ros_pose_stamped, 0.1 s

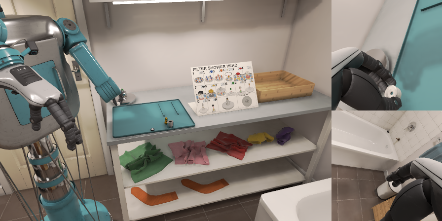R 525 -216 1229, 0 0 -100, 100 0 0, 96, tips 15 -12 123, 21 106 124, 4 106 125. L 17 524 863, 0 0 -100, 0 -100 0, 19, tips 15 -30 124, 24 -63 125, 7 -63 125. Base. Camera 898 -427 1465, -43 77 -47, 88 48 -3
right_pose: {position: {x: 0.5246, y: -0.2164, z: 1.2286}, orientation: {x: -0.707, y: -0.707, z: 0.000, w: 0.001}}
right_gripper: {position: 0.0960}
right_thumb: {thumb_x: 0.0150, thumb_y: -0.0120, thumb_z: 0.1231}
right_index: {index_x: 0.0212, index_y: 0.1056, index_z: 0.1243}
right_middle: {middle_x: 0.0040, middle_y: 0.1063, middle_z: 0.1253}
left_pose: {position: {x: 0.0168, y: 0.5243, z: 0.8628}, orientation: {x: -1.000, y: 0.001, z: -0.001, w: 0.000}}
left_gripper: {position: 0.0186}
left_thumb: {thumb_x: 0.0155, thumb_y: -0.0296, thumb_z: 0.1242}
left_index: {index_x: 0.0236, index_y: -0.0631, index_z: 0.1255}
left_middle: {middle_x: 0.0066, middle_y: -0.0634, middle_z: 0.1254}
base: {forward: 0.0000, left: 0.0000, turn_left: 0.000}

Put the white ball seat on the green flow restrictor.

right_pose: {position: {x: 0.5241, y: -0.2160, z: 1.2289}, orientation: {x: -0.707, y: -0.707, z: 0.000, w: 0.001}}
left_pose: {position: {x: -0.0091, y: 0.5713, z: 0.8998}, orientation: {x: -1.000, y: 0.001, z: -0.001, w: -0.001}}
left_gripper: {position: 0.0032}
left_thumb: {thumb_x: 0.0164, thumb_y: -0.0386, thumb_z: 0.1222}
left_index: {index_x: 0.0231, index_y: -0.0606, index_z: 0.1249}
left_middle: {middle_x: 0.0056, middle_y: -0.0574, middle_z: 0.1234}
base: {forward: 0.0000, left: -0.0001, turn_left: 0.000}
